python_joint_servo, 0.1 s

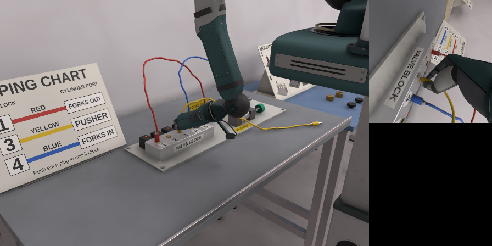R joints -15 82 120 -87 -68, 491 90 927, 75 -38 -54, 45 89 1, 1, tips 16 36 124, 16 59 126, 6 45 62. Torso joints 900. Base. Camera -224 851 1403, 62 -67 -41, -74 -68 1
arm.servo_j([-0.263, 1.434, 2.100, -1.526, -1.195])
arm.gripper.move(0.001)
arm.move_thumb(0.016, 0.036, 0.124)
arm.move_index(0.016, 0.059, 0.126)
arm.move_middle(0.006, 0.045, 0.062)
torso.move(0.900)
base.move(0.000, 0.000, 0.000)

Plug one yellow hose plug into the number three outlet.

arm.servo_j([-0.257, 1.455, 2.082, -1.520, -1.197])
arm.gripper.move(0.000)
arm.move_thumb(0.021, 0.073, 0.104)
arm.move_index(0.024, 0.019, 0.103)
